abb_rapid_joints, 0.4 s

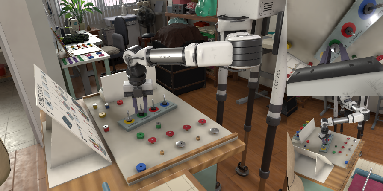R joints -50 99 92 113 82 85 59, 691 -52 54, -1 0 -100, -85 52 0, 27. Torso joints 627. Base. Camera 1040 666 501, -41 -80 -44, -86 50 -10
MoveAbsJ [-50.2,99.3,91.7,113.2,81.8,84.9,59.0], vmax, fine, tool0;
g_MoveTo 26.7;
Set_torso [627.3];
Set_base [0.0,0.0,0.0];

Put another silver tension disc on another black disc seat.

MoveAbsJ [-50.1,98.7,92.7,113.3,82.8,84.1,58.8], vmax, fine, tool0;
g_MoveTo 40.7;
Set_base [-0.1,0.1,0.0];
